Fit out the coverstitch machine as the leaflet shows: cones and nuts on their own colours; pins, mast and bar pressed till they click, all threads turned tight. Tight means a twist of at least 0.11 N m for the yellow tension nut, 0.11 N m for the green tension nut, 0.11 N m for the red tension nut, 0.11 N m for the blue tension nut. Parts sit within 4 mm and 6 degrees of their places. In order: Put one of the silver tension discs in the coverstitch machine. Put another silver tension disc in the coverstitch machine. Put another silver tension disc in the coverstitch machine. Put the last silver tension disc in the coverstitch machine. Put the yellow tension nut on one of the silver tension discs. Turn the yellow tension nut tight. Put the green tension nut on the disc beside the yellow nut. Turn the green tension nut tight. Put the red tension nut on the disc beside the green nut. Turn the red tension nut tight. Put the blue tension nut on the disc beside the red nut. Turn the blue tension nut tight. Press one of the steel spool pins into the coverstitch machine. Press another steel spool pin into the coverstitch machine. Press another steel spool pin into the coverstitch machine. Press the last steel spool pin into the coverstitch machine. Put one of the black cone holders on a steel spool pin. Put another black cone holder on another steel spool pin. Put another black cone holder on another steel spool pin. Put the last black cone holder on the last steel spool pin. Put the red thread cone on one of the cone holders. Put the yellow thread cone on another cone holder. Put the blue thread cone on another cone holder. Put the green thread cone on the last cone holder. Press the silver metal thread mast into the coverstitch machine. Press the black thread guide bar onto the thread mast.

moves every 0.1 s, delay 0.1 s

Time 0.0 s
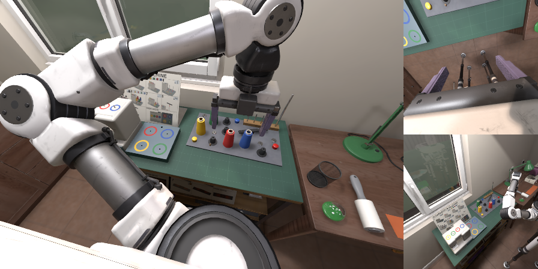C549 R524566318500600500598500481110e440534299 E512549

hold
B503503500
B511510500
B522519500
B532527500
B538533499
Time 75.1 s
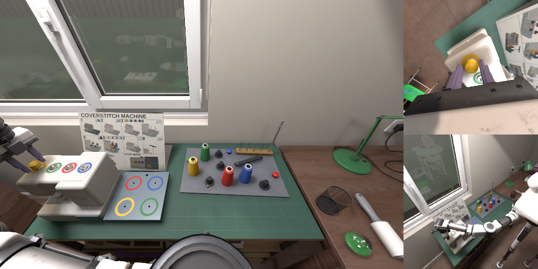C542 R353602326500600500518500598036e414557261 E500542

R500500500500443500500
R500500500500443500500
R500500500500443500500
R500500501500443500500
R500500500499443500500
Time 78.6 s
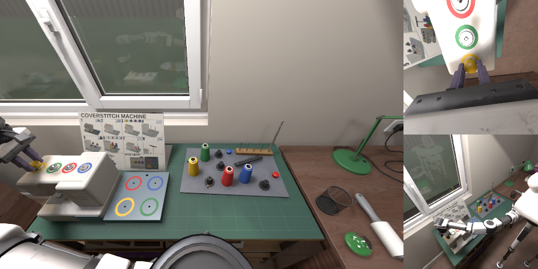C542 R353602326500600499500499400027e416552261 E500542

R500500499501557499500
R500500499501557499500
R500500499501557499500
R500499499501557499500
R500499499501557499500
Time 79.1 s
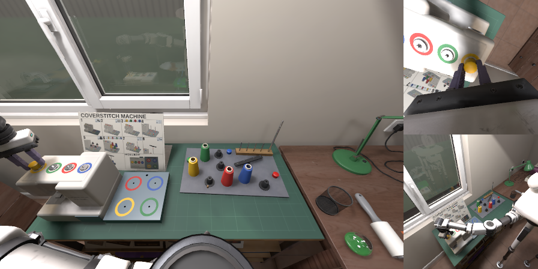C542 R353602326499600499414499450027e415553261 E500542

R500499499501557499500
R500499499501557499500
R500499498501557499500
R499499498500557499500
R499499499500557500500
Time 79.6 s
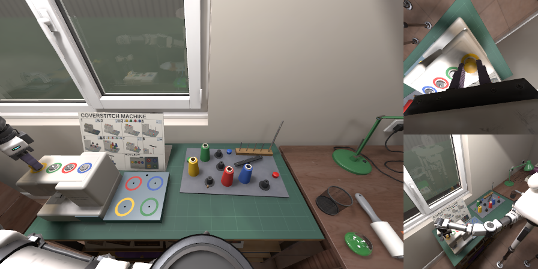C542 R354602326500600500413500550027e415555260 E500542

R499499499500557500500
R499499499500557500500
R499499499501557500500
R499499499501557500500
R498499499501553500500
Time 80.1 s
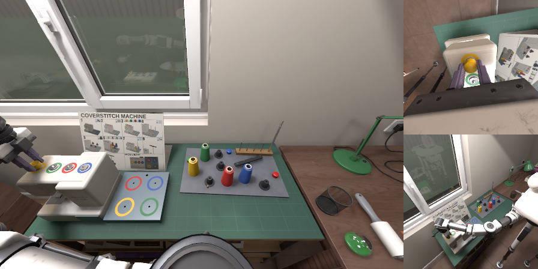C542 R354602326500600500500500600027e414556261 E500542

R498499500501534500500
hold
R499499500501502500500
hold
hold
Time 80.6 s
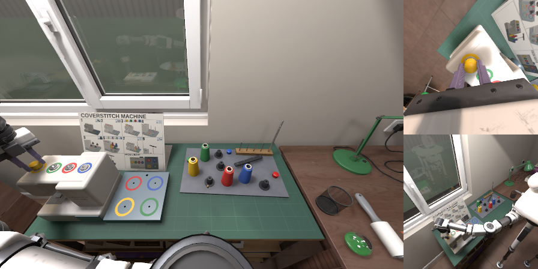C542 R354602326500600499549501587027e414557261 E500542

R499499500501499500510
R499499500501499500509
hold
hold
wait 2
R500500500500496500500
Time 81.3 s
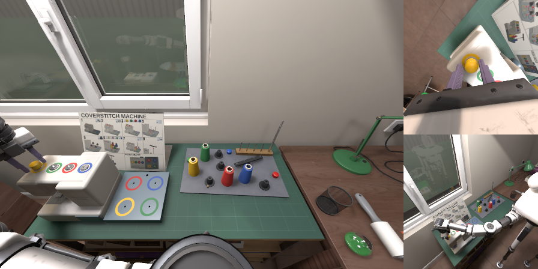C542 R353602325500600500549500587036e414557261 E500542

R500500500500477500500
R500500500500456500500
R500500500500445500500
R500500501499443500500
R500500501499443500500
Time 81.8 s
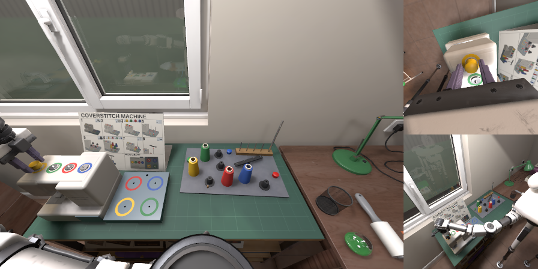C542 R353602325500600500487500599036e414556260 E500542

R500500500500443500500
R500500499500443500500
R500500500500443500500
R500500501500443500500
R500500500500443499500
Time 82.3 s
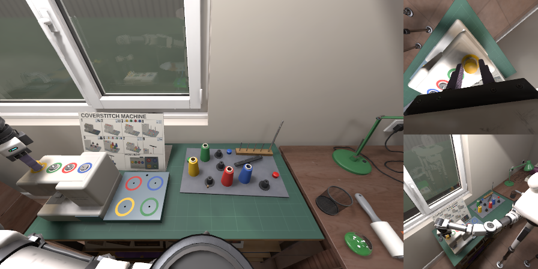C542 R353602326500600500408500538036e414555261 E500542

R500500500500443499500
R500500500499443500500
R500500500499443500500
R500500500500443500500
R500500500500442500500
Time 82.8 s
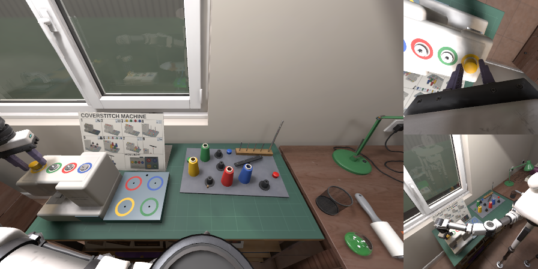C542 R353602326500600500420500439036e415554261 E500542

R500500500499443500500
R500500500499443500500
R500500500499443500500
R500499500500443500500
R500500500500443500500
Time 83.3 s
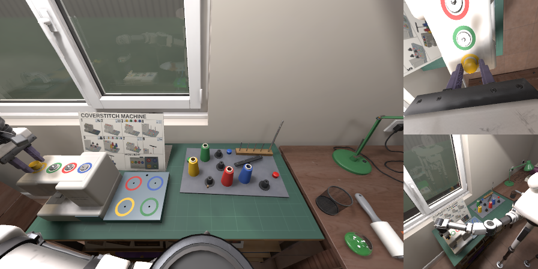C542 R353602326500600500513500401036e415552261 E500542

R500500499499443500500
R500500500499447500500
R500500501500466500500
R500500500500487500500
hold
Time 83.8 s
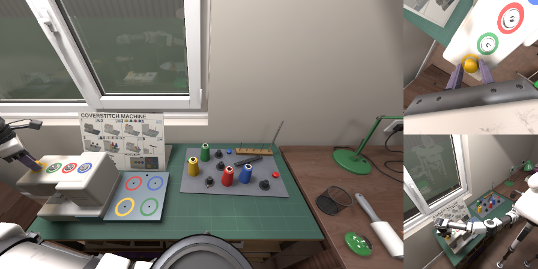C542 R353602326500600500582500442036e416550261 E500542

R500500500500500500493
R500500500
hold
R500500500500500500493
hold
R500500500500500500493
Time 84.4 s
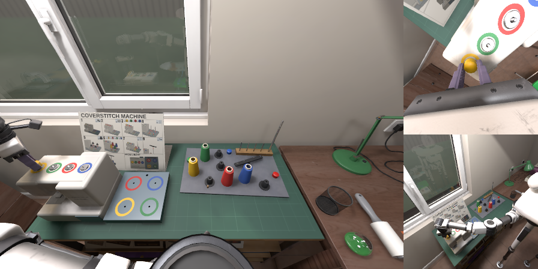C542 R353602326500600500582500443028e416550261 E500542

R500500500500504500500
R500500500500524500493
R500500500500545500500
R500500500501555500500
R500500500501556500500
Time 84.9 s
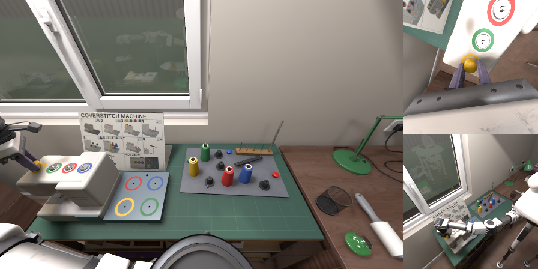C542 R353602326500600500558500419028e416551261 E500542

R500500500501557500500
R500500500501557500500
R500500499501557500500
R500500499501557500500
R500500499501557500500
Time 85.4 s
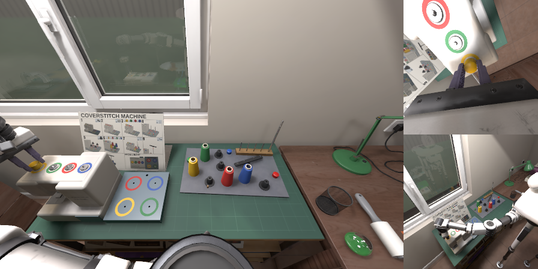C542 R353602326500600499460499409028e415553261 E500542

R500500499501557499500
R500500499500557499500
R500500499500557500500
R500499499500557500500
R500499499500557500500
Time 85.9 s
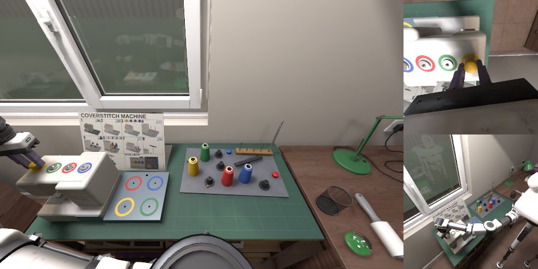C542 R353602326500600500401500489028e415555261 E500542

R499499499501557500500
R499499499501557500500
R499499499500557500500
R499499499500557500500
R499499499501557500500
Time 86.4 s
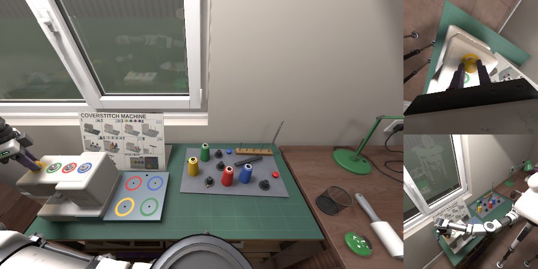C542 R354602326500600500441500581028e414556261 E500542

R499499499501557500500
R499499499501557501500
R499499499501554501500
R499499499501535500500
hold
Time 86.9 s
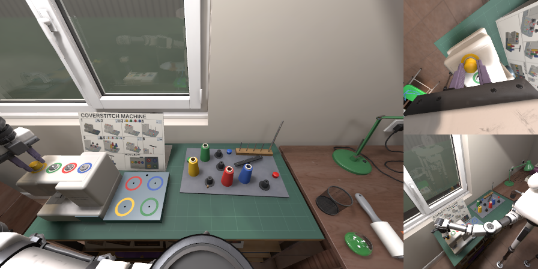C542 R354602326500600500538500593028e414557261 E500542

R500499499500503500500
hold
R500499499500501500512
hold
hold
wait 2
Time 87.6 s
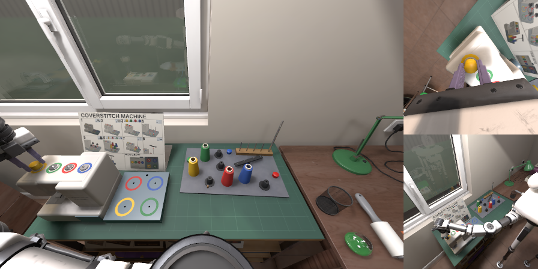C542 R353602326500600500548500588032e414557261 E500542

hold
hold
hold
hold
R501490501
R504480502
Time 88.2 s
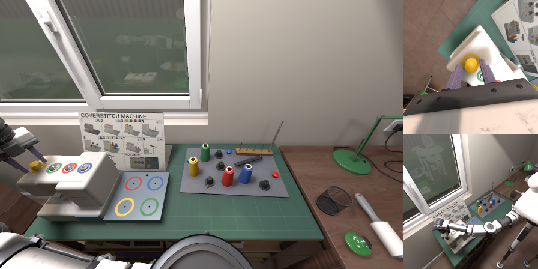C542 R353602325500600500548500587040e414557261 E500542

R515477505
R527481510500500500506
R539485515
R548488518
R552491519
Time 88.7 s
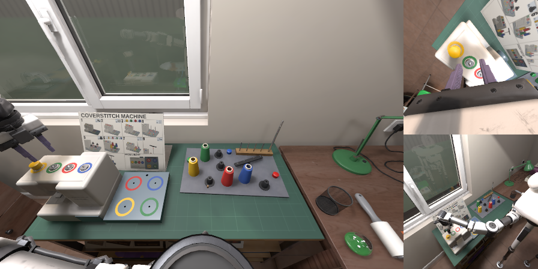C542 R367592331500600500548500587045e415552258 E500542

R553493519
R553495519e503489499
R554497520e503490504
R554499521
R553500521500500500500
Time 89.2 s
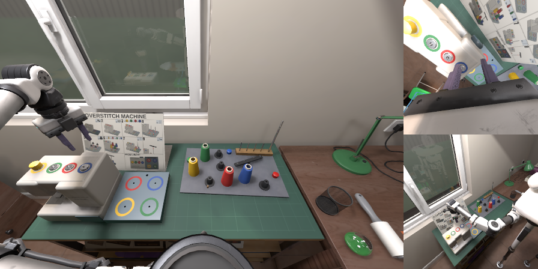C542 R395589342500600500548500587046e416547256 E500542

R553502520
R554504520
R553506520
R552508520
R552510520
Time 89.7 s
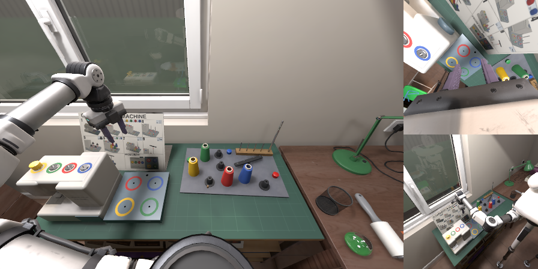C542 R423591353499600500548500588046e418545263 E500542

R552512520
R551515519
R550518519
R549521518
R548524518
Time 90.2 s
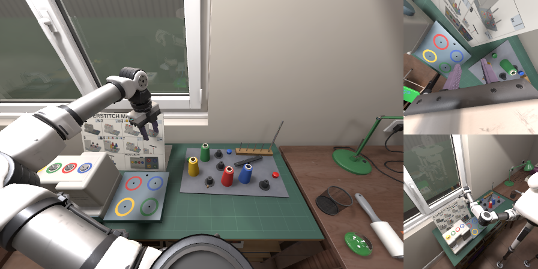C542 R449599364500600500548500588046e421546278 E500542

R546529517
R543533517
R539538515
R535542513
R530546511500500500500
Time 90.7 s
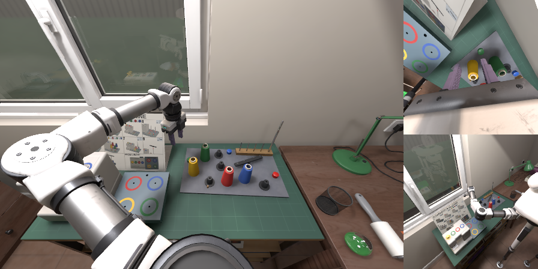C542 R472616373500600500548500587046e427552294 E500542

R524549509
R517550506
R511547504
R506538502
R503527501
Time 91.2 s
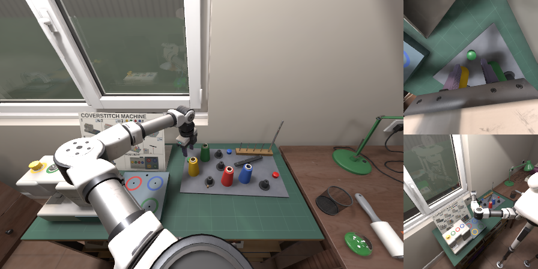C542 R482642377500600500549500587046e432565305 E500542

R500514501
hold
hold
hold
hold
R499511500
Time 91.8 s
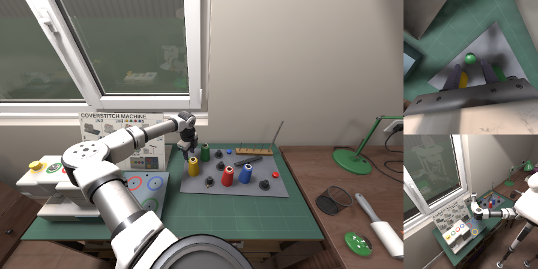C542 R482647378500600500549500587046e432569306 E500542

R499521499
R500522499
R500516500
R500511500
R500508500
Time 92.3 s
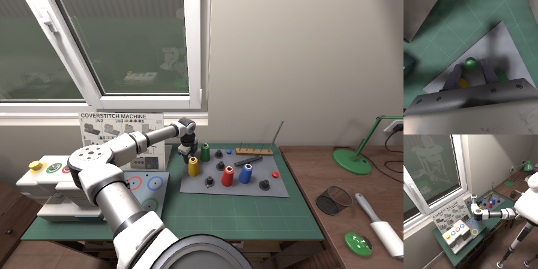C542 R482655377500600500549500587046e433573306 E500542

hold
R500502500
R500500500500500500495
hold
hold
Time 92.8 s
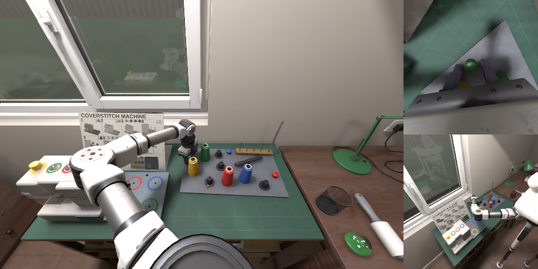C542 R482657377500600500549500587046e433574307 E500542

R500500500500500500495
R500500500500500500495
R500500500500500500495
R500500500500500500495
R500500500500500500495
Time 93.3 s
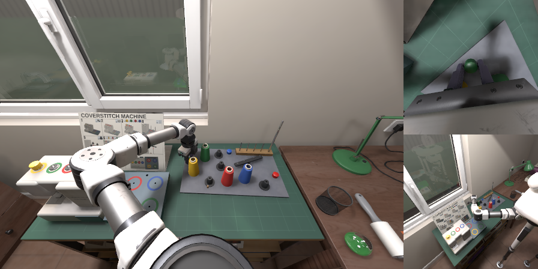C542 R482657377500600500549500587031e433574307 E500542

R500500500500500500495
R500500500500500500495
hold
R500500500500500500495
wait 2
R500488500
R498475499
R492462496
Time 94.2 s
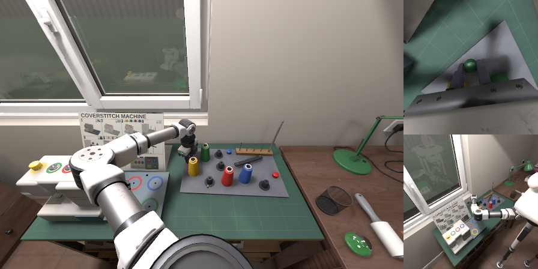C542 R482655377500600500549500587027e433573306 E500542

R485456493
R477455488
R472457483
R469461478499497500500
R468464475499494500500
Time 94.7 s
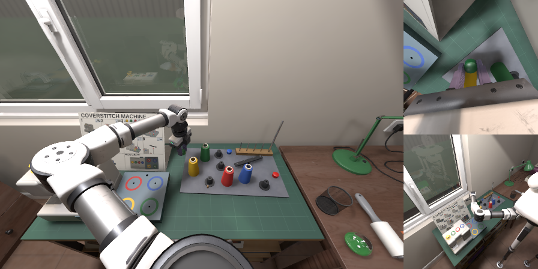C542 R473633372500600501549500587027e427561297 E500542

R467468471500489500500
R466471469500484500500
R466473468499481500500
R466475468499481500500
R464476469500481500500
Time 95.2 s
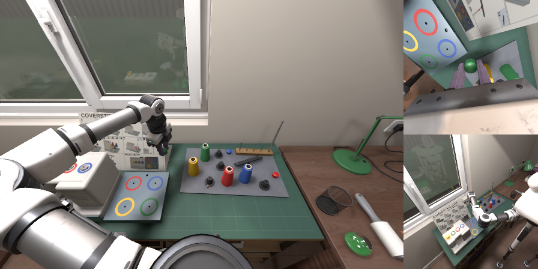C542 R456616357500600500528500596027e419550275 E500542

R462478470500481500500
R459479472499481500500
R457481475499482500500e495504465
R454482480500482500500e495509471
R451484484500481500500
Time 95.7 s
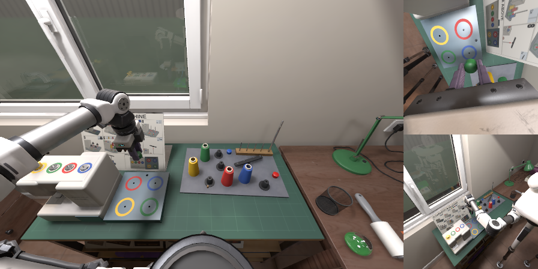C542 R436605341500600500493500600027e416545253 E500542

R450485487499481500500
R450487490499481500500
R448488493500481500500
R447489495500481501500
R447490496500481501500
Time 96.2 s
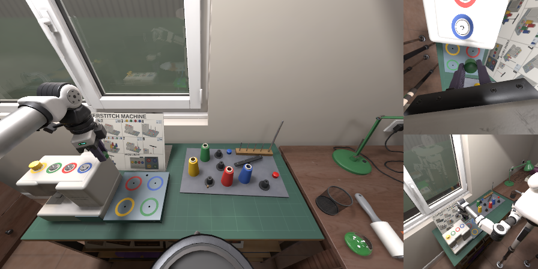C542 R409597334501600500459500591027e416546245 E500542

R448492496500481501500
R447494495500481501500
R448496493500482501500
R451501491500482500500
R457506490500481500500
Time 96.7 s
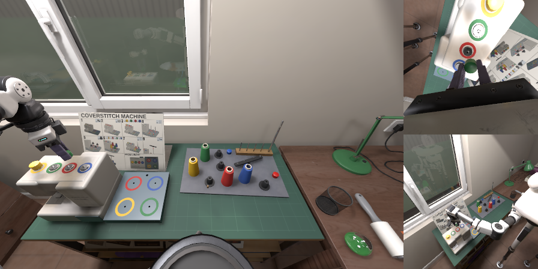C542 R381593330501600500431500572027e416546248 E500542

R470511492500481501500
R483513495500479501500
R492510497499466501500
R498504499499452500500
R500500501500445500500
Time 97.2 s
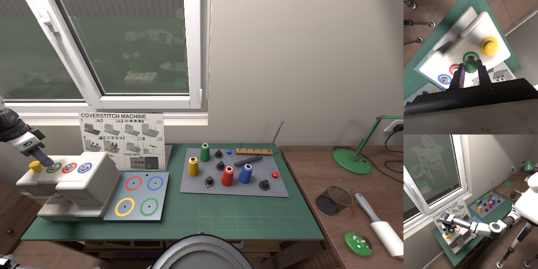C542 R367597326500600500406500535027e415548251 E500542

R500499501500444500500
R500500500500444500500
R501500500499443500500
R501500500499443500500
R500500500500443500500
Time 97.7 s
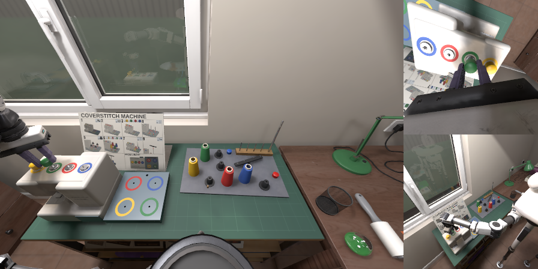C542 R367597326500600500421500439027e417545251 E500542

R500500500500443500500
R500500500499443500500e501499501
R500500500499444500500
R500500500500444500500
R500499500500443500500e499501500
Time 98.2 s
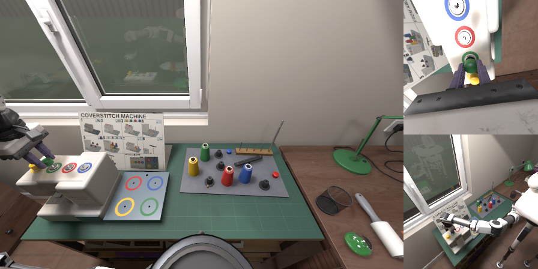C542 R367597326500600500513500401027e418542252 E500542

R500499500499443500500
R500501500499443499500e500500501
R500500500500443500500e498503499
R500500500500443500500
R500500500499447500500
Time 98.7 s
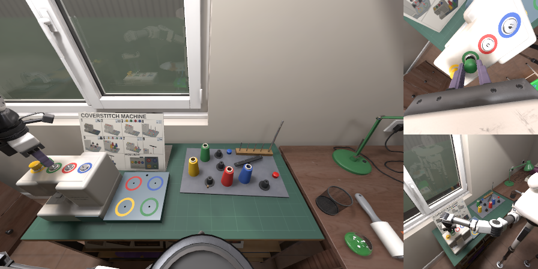C542 R367597326500600500592500461027e417542251 E500542

R500500500499466500500
R500500500500487500500
hold
hold
R501505501
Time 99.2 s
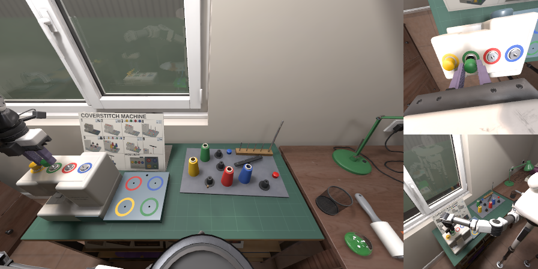C542 R367598326500600500599500512027e418541252 E500542

R501510501
R500511501
R499508500
R500504500
hold
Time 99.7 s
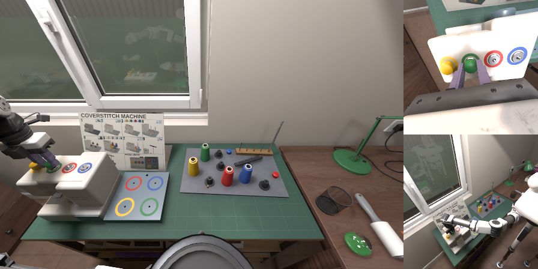C542 R367602326500600500599500511028e417543252 E500542

R500501500
hold
R500501500500503500492
R500501500500522500500
R500501500501542500500
R500501500501552500500
R500501500501554500500
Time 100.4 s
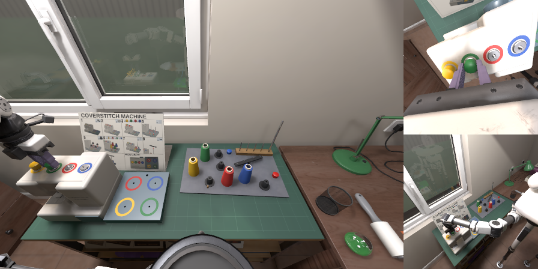C542 R367602326500600500598500481027e417544251 E500542

R500501500501554500500
R500501500501554500500
R500501500501554500500
R500501500501554500500
R500501500501553500500
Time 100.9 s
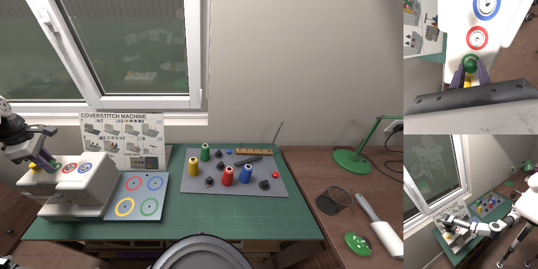C542 R367602326500600500538500408027e416548251 E500542

R500501500501553500500
R500501500501554500500
R500501500501554500500
R500501500501554499500
R500501500501554499500
